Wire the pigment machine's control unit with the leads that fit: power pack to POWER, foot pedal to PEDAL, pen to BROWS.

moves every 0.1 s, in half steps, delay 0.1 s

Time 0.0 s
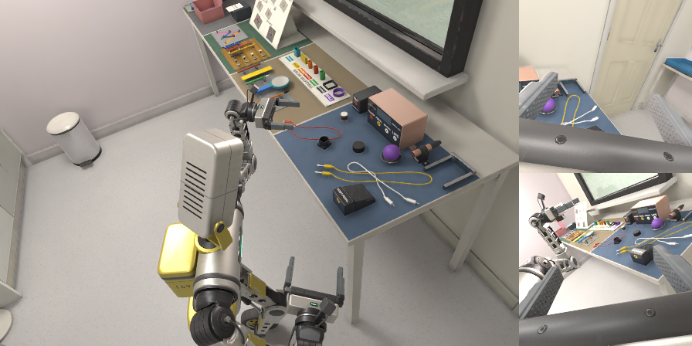C546 R504703366517507598595525481110e477768301 L502687495597507476477498403110e443755513

hold
Re488492479
Re469480444
Re456466425
Re454458425
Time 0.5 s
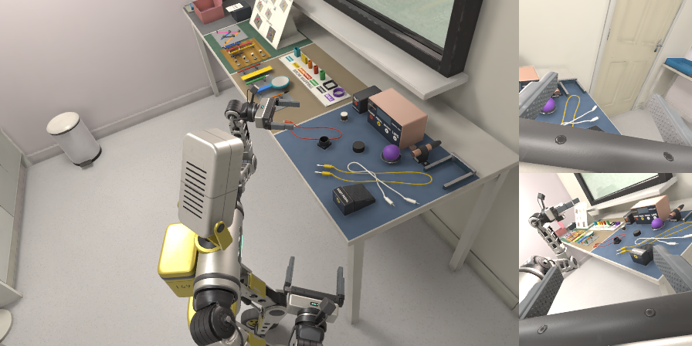C546 R504703366518507598595525481110e474766295 L502687495597507476477498403110e443755513

Re453454431
Re455448438
Re456444442
Re457442450
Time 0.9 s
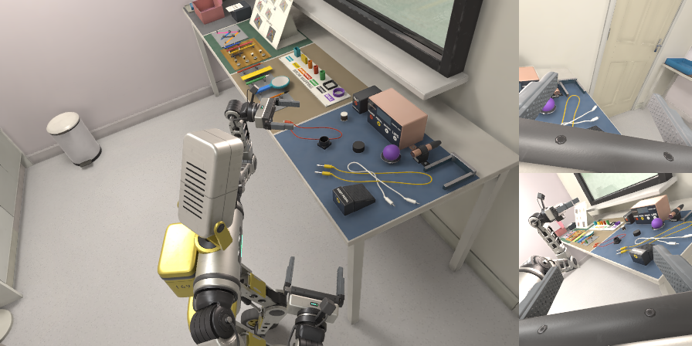C546 R504703366517507598595525481110e464755280 L502687495597507476477498403110e443755513

Re460440458
Re463438464
Re468438470
Re469440474
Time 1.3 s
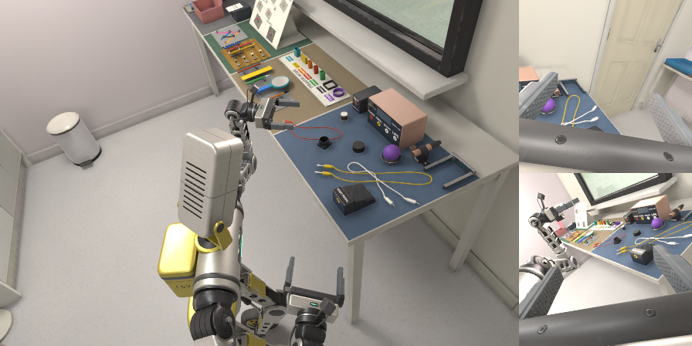C546 R504703366517507598595525481110e455742270 L502687495597507476477498403110e443755513

Re474444481
Re475446485
Re479454490
hold
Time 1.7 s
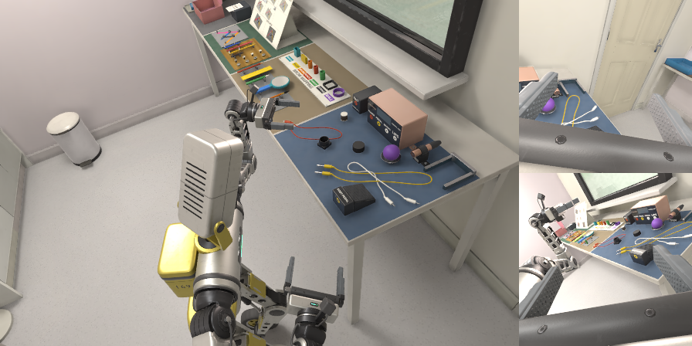C546 R504702366518507598595525481110e449729265 L502687495597507476477498403110e443755513

hold
hold
B500500505
B500500513
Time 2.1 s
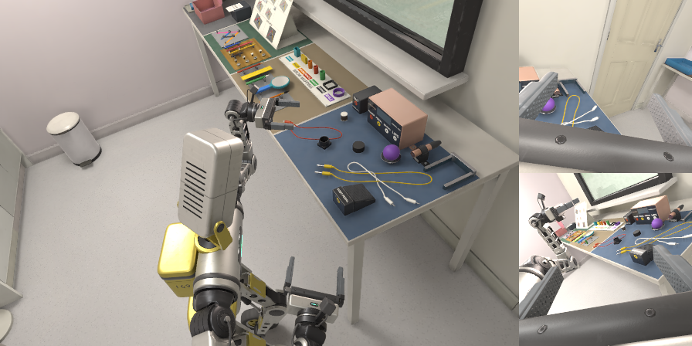C546 R504703366517507598595525481110e447726265 L502687495597507477477498403110e443755513

B500500523
L499500501 B500500533
B500500543
R500500503 L499500501 B500500551
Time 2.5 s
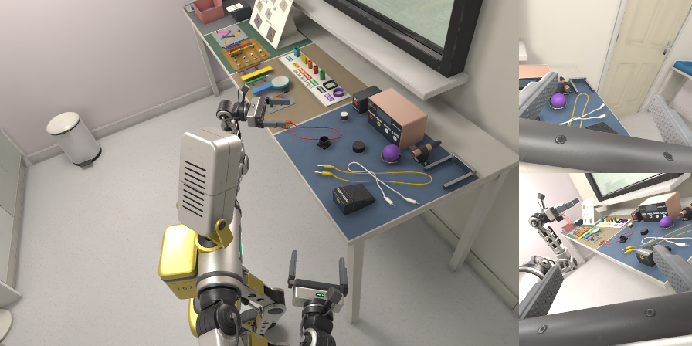C546 R505703371511507599596525488110e456726266 L495687500598507483483498401110e435755514

B500500558
B500500565
B500500570
L499500501 B500500574
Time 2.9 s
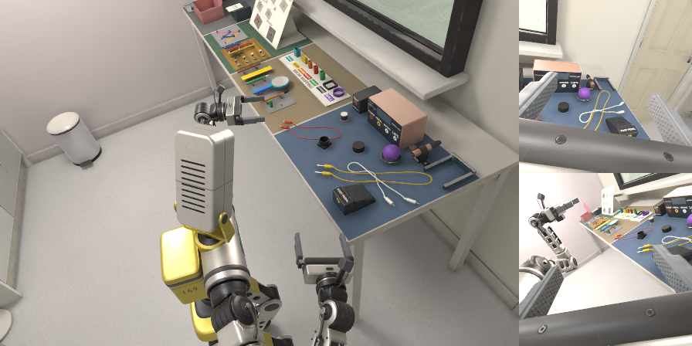C546 R508703389490507599596525508110e478727274 L471687513600507503504498400110e414755514

B500500576
B500500578
B500500578
B500500577
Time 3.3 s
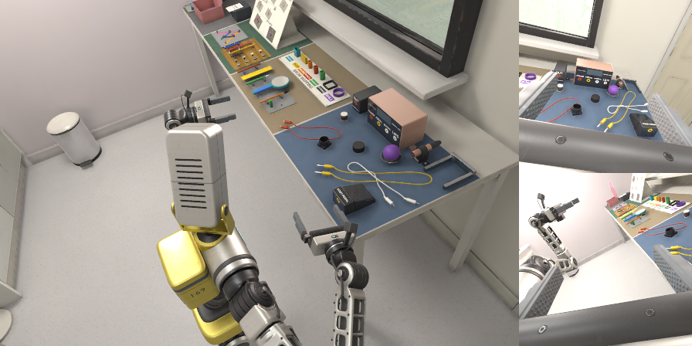C546 R507703409467507594592525530110e505727291 L441687521596507527527498404110e386755508

B500500574
B500500570
B500500565
B500500559
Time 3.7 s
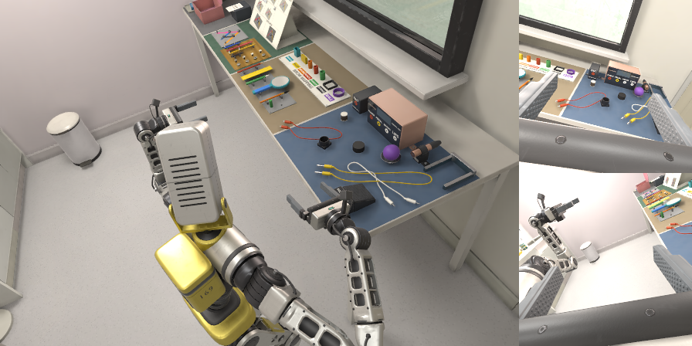C546 R501703428447507584583525550110e526727312 L412687522588507548548498412110e360755497

B500500552
B500500543
L503500500 B500500534
R501500499 B500500525
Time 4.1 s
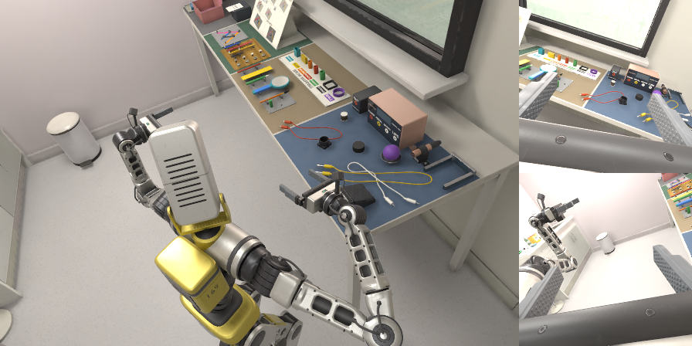C546 R495703439435507575574525562110e538727330 L393687518579507560561498421110e344755485

B500500515
R501500499 L503500500 B501500507
B507500509
B518500521
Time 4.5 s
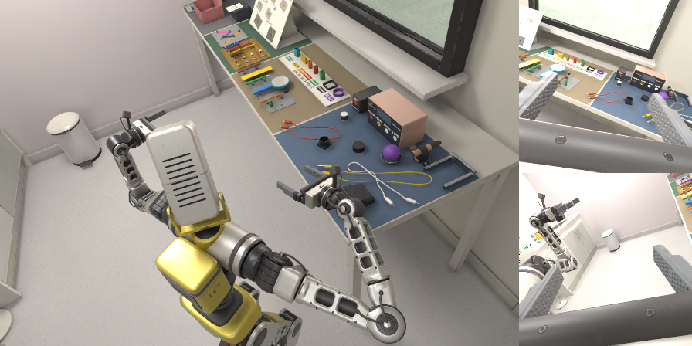C546 R493702442431507572572525565110e541726336 L388687517577507564564498423110e339755481

L500502503 B531501536
B541502548
R500502506 B550503558
L499500501 B556503566
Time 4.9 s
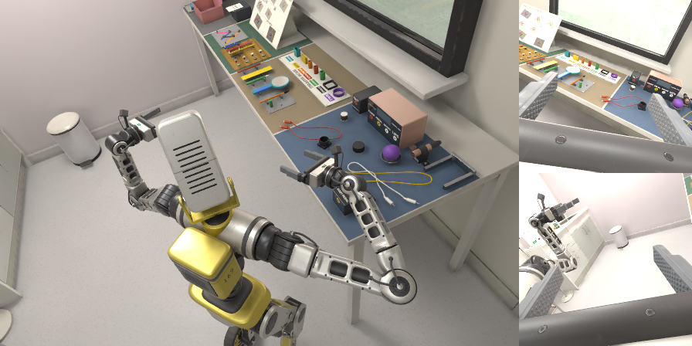C546 R495703462423507564563525573110e553726358 L382687524568507573573498432110e338755482

B559504571
L499500501 B560504572
B558504570
B554503565
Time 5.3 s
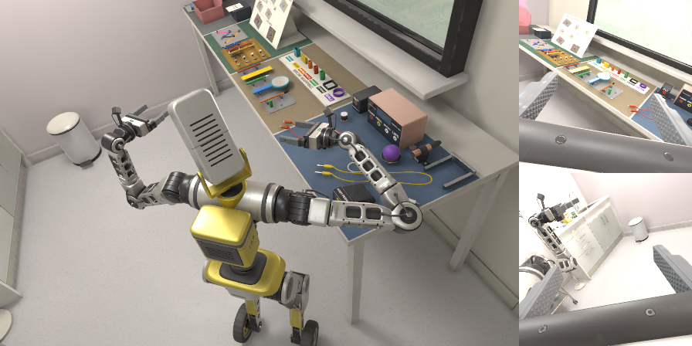C546 R492703499411507545546525585110e571727409 L367687535551507586586498449110e334755484

B548503557
B540502547
B529501535
L501500499 B517501522
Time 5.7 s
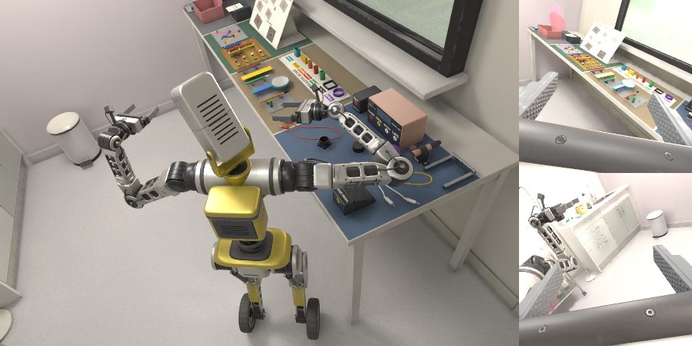C546 R484703527405507530531525592110e577727454 L355687541536507593593498464110e331755485

R502498496 B506500508
R502498496 L501498499
L501498499
hold
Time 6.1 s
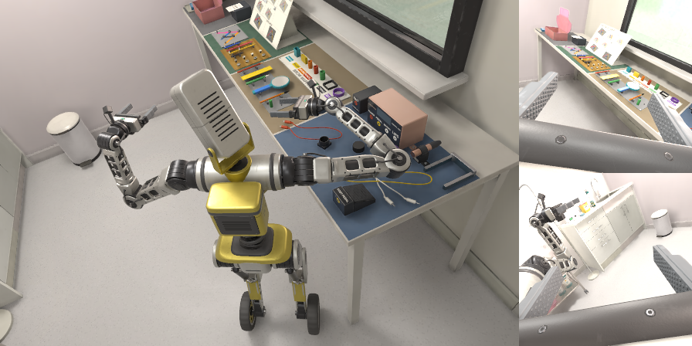C546 R483702530404507528529525593110e577727463 L354687541534507594594498466110e330755485

hold
hold
hold
R502518520500500494460
R506540544500500489460
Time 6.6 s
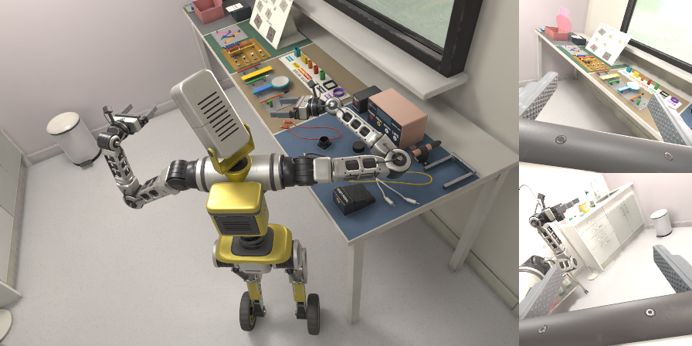C546 R483703530404507528529525592110e577726463 L354687541534507594594498466110e330755485

R510556565502498484460
R510568577500498480460
R509572582502500479500
R512574582502502479500
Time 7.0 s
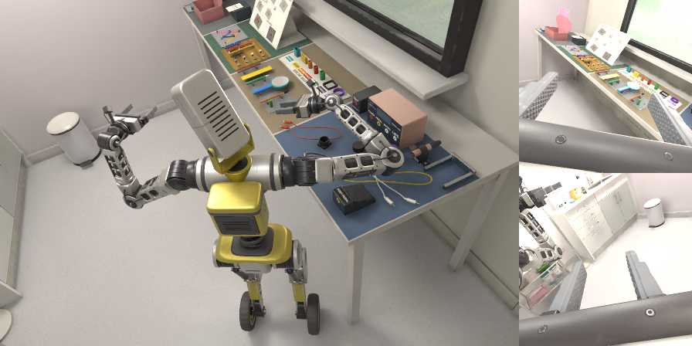C546 R484714543405518527530521593034e574734475 L354687542534507594594498466110e330755485

R514574584501502477500
R514574584501502477500
R514574584501502477500
R514574584501502475500
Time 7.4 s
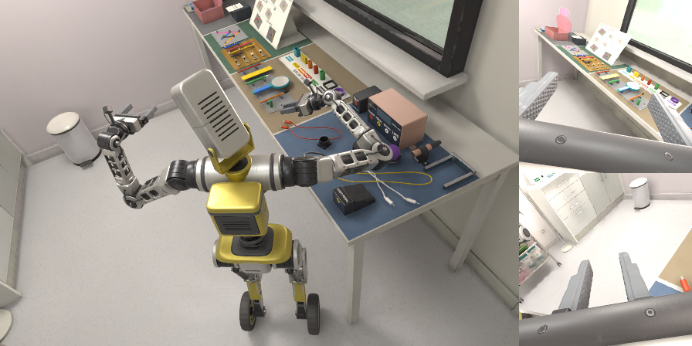C546 R487731562410533527534515593034e568740488 L354687542534507594594498466110e330755485

R514574584501502475500
R514574584501502475500
R514574584501504475500
R514572584501504477500
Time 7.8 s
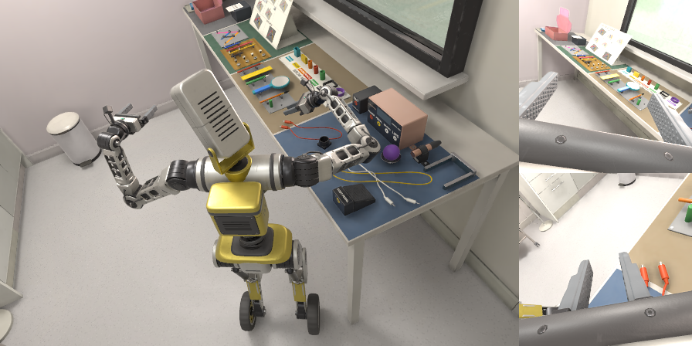C546 R490748580418549528536508593034e560742501 L354687542534507594594498466110e330755485

R512570579500504480500
R508566570500504480500
R500556544502504484500
R495544521502504490500
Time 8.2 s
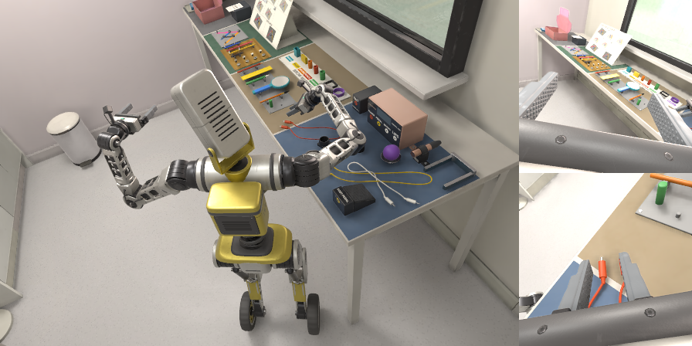C546 R492763597427562529539502592034e550742512 L354687542534507594594498466110e330755485

R497526506500502494500
R499510501
hold
hold
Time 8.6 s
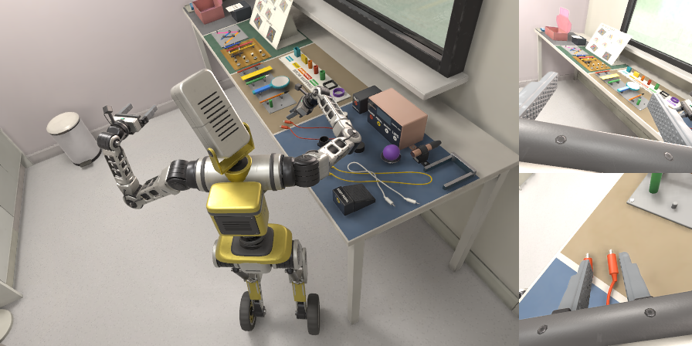C546 R491770600431566530540500592034e547743514 L354687542534507594594498466110e330755485

hold
R503518503500504500493
R503538506500506500500
R497544508500504500500
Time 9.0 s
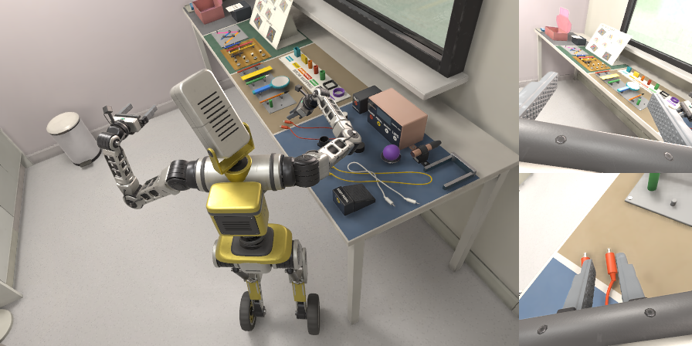C546 R492773600432566531542500591027e547743514 L354687541534507594594498466110e330755485

R487540510500502500500
R481534509
R483526508
R489516505
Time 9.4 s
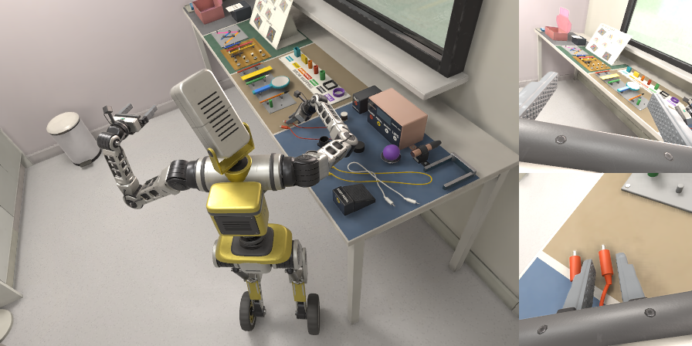C546 R489781603432566532543500590027e544747514 L354687542534507594594498466110e330755485

hold
R500502500
R500502500500500500473
R500500500
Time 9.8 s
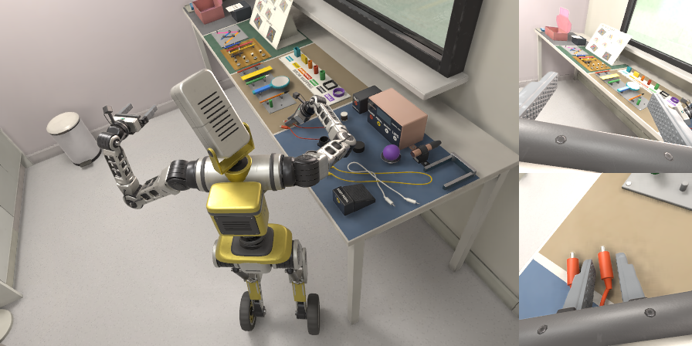C546 R488782603432566532543500590027e542747515 L354687542534507594594498466110e330755485

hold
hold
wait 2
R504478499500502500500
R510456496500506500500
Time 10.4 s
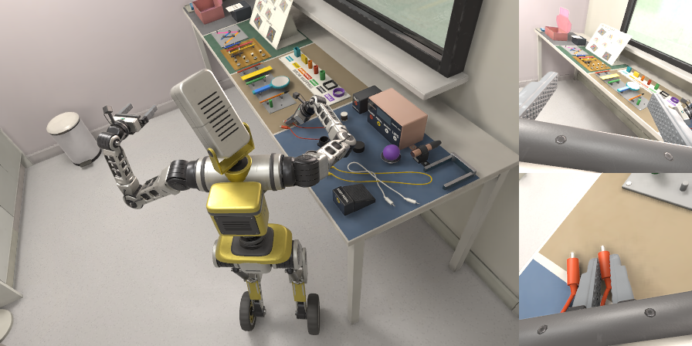C546 R488782603432566532543500590013e542747515 L354687542534507594594498466110e330755485

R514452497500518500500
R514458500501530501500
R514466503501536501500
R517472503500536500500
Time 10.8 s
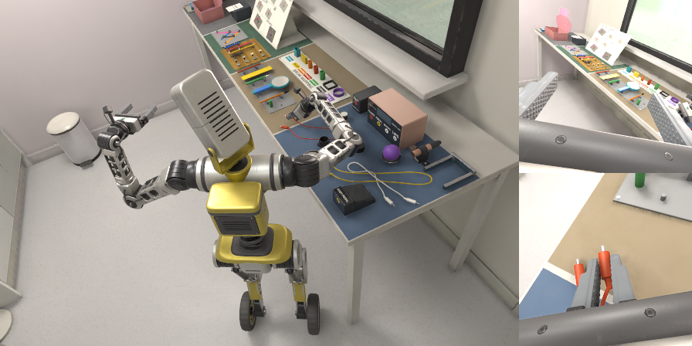C546 R491773603437565542555500584014e549744512 L354687542534507594594498466110e330755485

R523476503499536501500
R530478505499538501500
R538478505500538500500
R545478504500536500500
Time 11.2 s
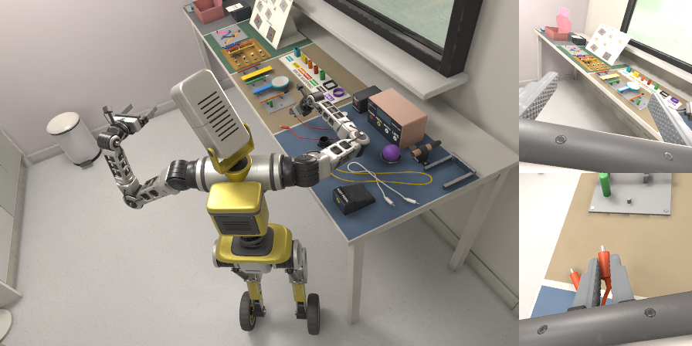C546 R496767604451565558576500565013e554741508 L354687542534507594594498466110e330755485

R551478504500536500500
R552480505500538500500
R551482504500538500500
R547484502500536500500
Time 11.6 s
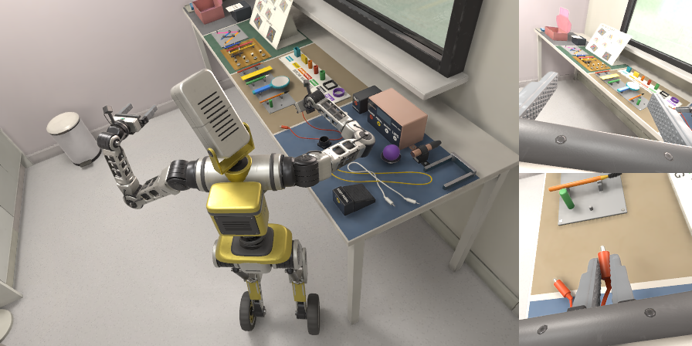C546 R507763605469565569591500541013e558739505 L354687542534507594594498466110e330755485

R547486502500536500500
R548488504500538500500
R548490501500538500500
R547492500500536500500
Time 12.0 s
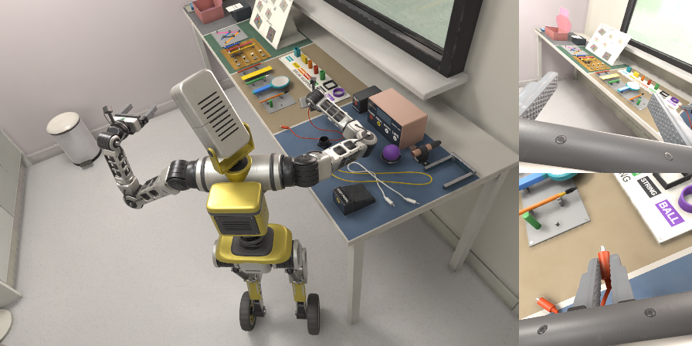C546 R517759605490565575599500514013e560738503 L354687542534507594594498466110e330755485

R548494501500536500500
R547496502500536500500
R548498501500536500500
R548500498500538500500
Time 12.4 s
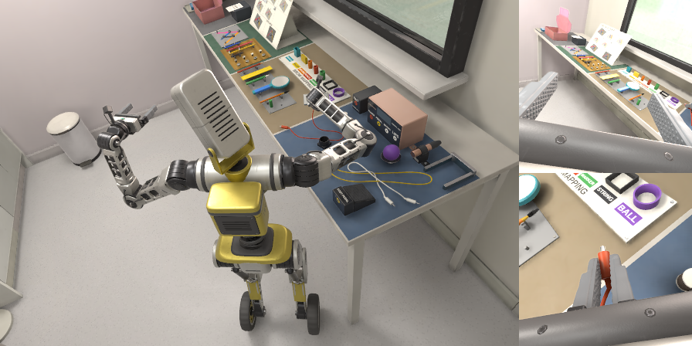C546 R528758605511565575599500486013e559738504 L354687542534507594594498466110e330755485

R545502498500538500500e491492514
R545504498500536500500e491492514
R548506498500536500500
R548508498500536500500
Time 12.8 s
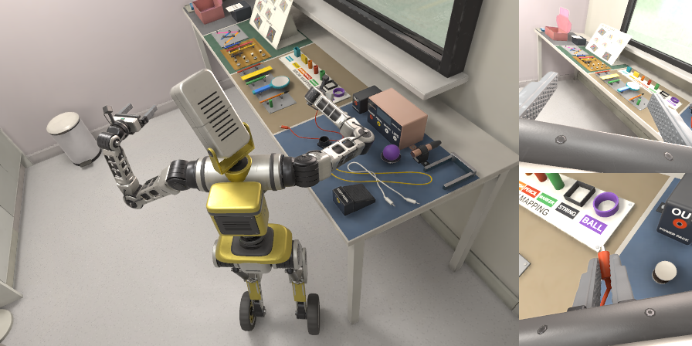C546 R538758605532565569591500458013e557737506 L354687542534507594594498466110e330755485

R551508498500536500500
R557512496500536500500
R554514496499536499500e490488515
R550514497499536499500e490476518
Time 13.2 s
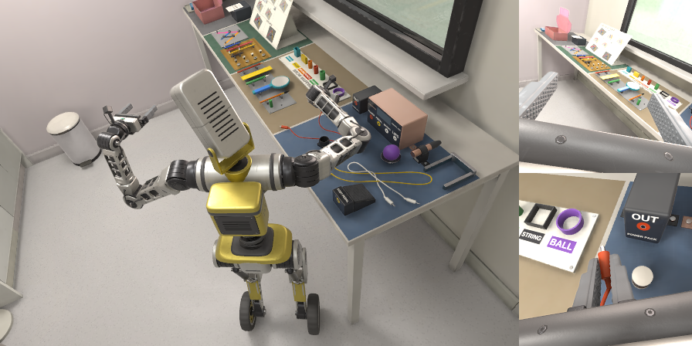C546 R550760604549565558576501435013e555738509 L354687542534507594594498466110e330755485

R541514497500536500500e487472521
R531516495500536500500e481474524
R523520495500536500500e474478528
R516524496500534500500e468482530
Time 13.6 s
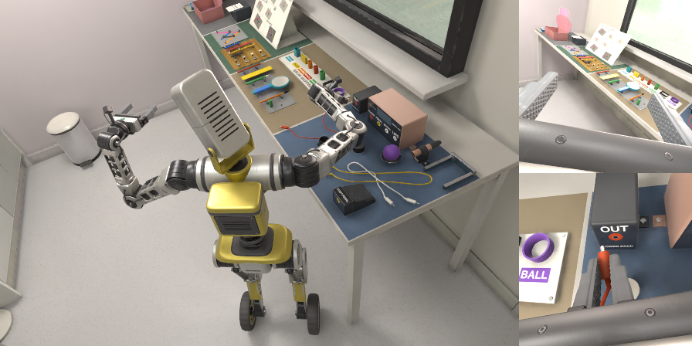C546 R560764604564565541554500416012e551732514 L354687542534507594594498466110e330755485

R514532500500524500500e474488522
R511534503500510500500e484500512
R507524502e494504506
R501512501500500500500
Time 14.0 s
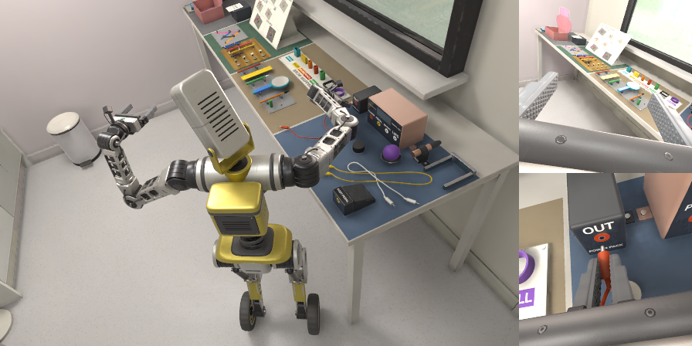C546 R563770604570565529538500408012e546730519 L354687542534507594594498466110e330755485

hold
hold
hold
R504500502
R508500506
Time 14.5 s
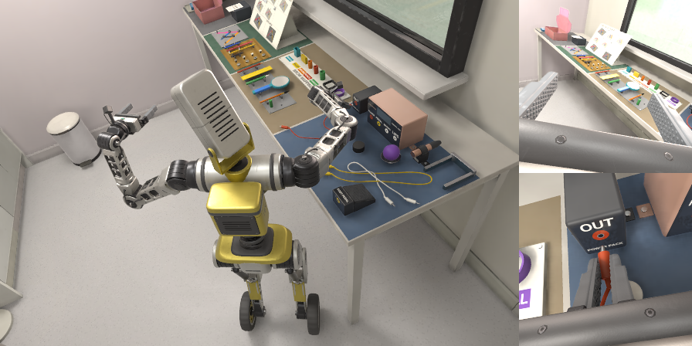C546 R563772604570565529538500408012e546730519 L354687542534507594594498466110e330755485

R513500507
R515498507
R513498505
R508500503
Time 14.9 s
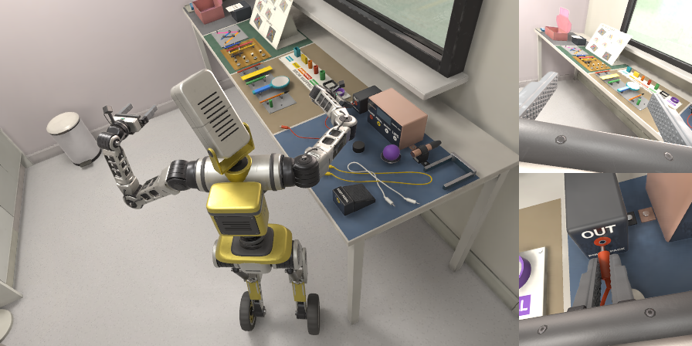C546 R566771605570565529538500408012e545730520 L354687542534507594594498466110e330755485

R506500503
R506500503
hold
hold
